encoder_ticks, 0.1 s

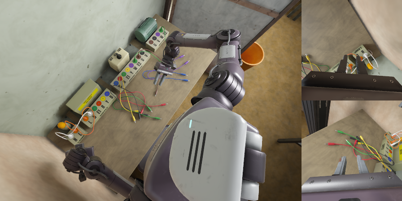R joints 22 66 -57 77 -65 36 127, 321 -293 941, -14 78 -61, 69 52 50, 30. L joints -17 1 2 129 9 -100 -54, 386 248 1050, 21 0 -98, 68 71 15, 24. Torso joints 928. Base. Camera 173 60 1939, 11 -23 -97, -80 -59 5
2300,2798,1404,2927,1306,2461,3488,30,1856,2060,2068,3515,2151,908,1429,24,928,0,0,2048

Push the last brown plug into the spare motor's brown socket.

2284,2821,1433,2990,1312,2338,3658,30,1856,2061,2068,3515,2151,908,1429,24,928,0,0,2048
